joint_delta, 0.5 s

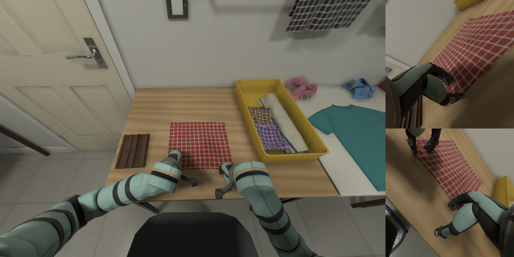R joints 4 13 -31 141 53 -141 81, 293 -120 21, -22 -3 -97, 96 14 -23, 58, tips 13 5 105, 18 75 105, 4 74 105. L joints 28 26 -56 129 38 -126 111, 361 60 13, 6 0 -100, -100 0 -6, 30, tips 12 -19 104, 18 -61 105, 3 -62 105. Torso joints 235. Base. Head 0 46. Camera 141 0 551, 59 0 -80, 0 -100 0

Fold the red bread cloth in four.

Rt500500500i500499500m500500500 L498500498502498499501499t500501501i500502501m500502500 B500500500
